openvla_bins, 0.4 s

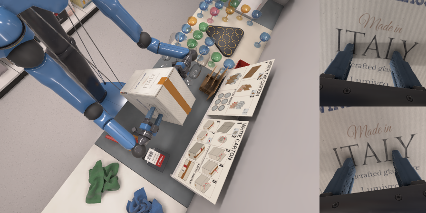R -18 35 847, 39 -83 39, -54 -55 -64, 66. L 84 -148 915, -54 81 -24, 54 55 63, 66. Base. Camera 1105, 7 -32 -94

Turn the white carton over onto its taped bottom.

122 139 131 157 86 152 179 122 140 131 150 78 140 179 128 128 128
